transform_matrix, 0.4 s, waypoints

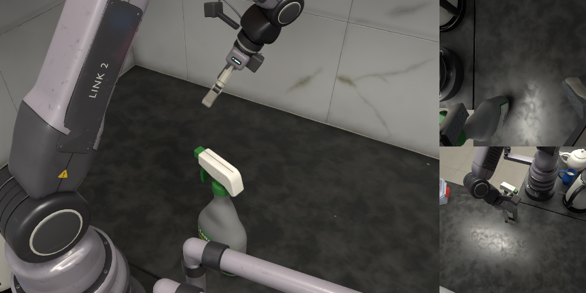R 367 -37 1140, -24 46 -85, 96 24 -15, 92. Camera -176 -349 1582, 64 35 -68, 48 -88 0
matrix: -0.134 0.961 -0.244 0.367 0.857 0.236 0.459 -0.037 0.498 -0.147 -0.854 1.140; gripper: 0.092

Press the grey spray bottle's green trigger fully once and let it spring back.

matrix: -0.296 0.847 -0.442 0.350 0.715 0.503 0.485 -0.061 0.633 -0.172 -0.755 1.137
